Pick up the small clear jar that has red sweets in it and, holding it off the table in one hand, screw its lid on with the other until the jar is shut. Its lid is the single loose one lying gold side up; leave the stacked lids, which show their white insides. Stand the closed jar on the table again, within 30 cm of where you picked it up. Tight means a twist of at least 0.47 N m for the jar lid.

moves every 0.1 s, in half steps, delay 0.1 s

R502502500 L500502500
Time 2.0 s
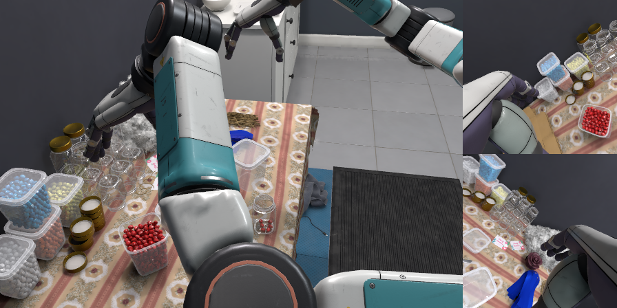C538 R509597463500600500402500520093t515490622i521603619m504605623r487605619l472601598e600594474 L460592376500600500598500480093t515510622i521397619m504395623r487394619l472398598e501576295

hold
Ri501500500r500493502l500498501
Ri502500500m501500500r500464501l501481507
Rm502500500r501442485l504457503
Rm502500500r503441464l509441481
Ri501500500r504464462l509454467
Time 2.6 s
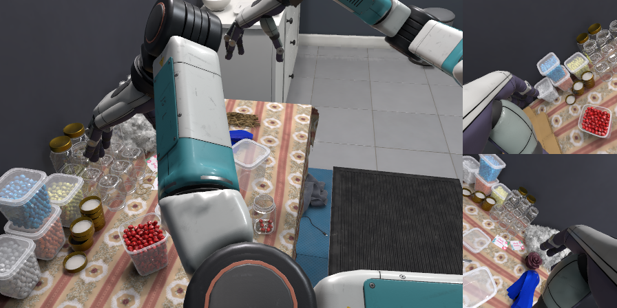C538 R509597463500600500402500520093t515490622i523603619m505605623r487568620l473580605e600594474 L460593376500600500598500480093t515510622i521397619m504395623r487394619l472398598e501576295

Rr503486474
Rl503494489
Rr500499494l502498494
R495506486500494500500t500504500i500497501m500496500r500499497l501499497 L512510499504498500500t500496500i500503501m500504500r500504500l500502501
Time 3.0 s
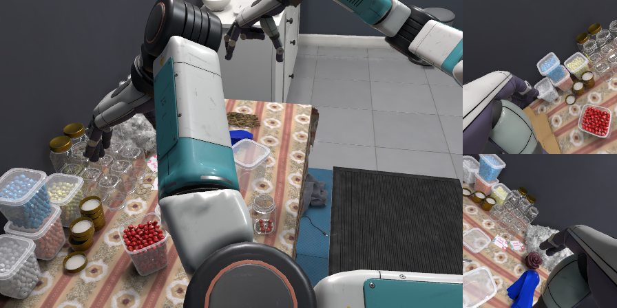C538 R509597463500600500402500520093t515490622i524603619m506605623r491532581l481534574e600594474 L460593376500600500598500480093t515510622i521397619m504395623r487394619l472398598e501576295

R487514465500484500500t500507500i500494502m500493500 L528522501508496501500t500495500i500504501m500505500r500505500l500503502
R479526440500472500500t500510500i500491503m500490500 L544538500514494501500t500495500i500504501m500505500r500505500
R471536419500460500500t500511500i500492502m500489500 L560552501522492500500t500497500m500503500
R466542409500454500500t500505500i500496501m500495500 L570560502524492500500l500502501
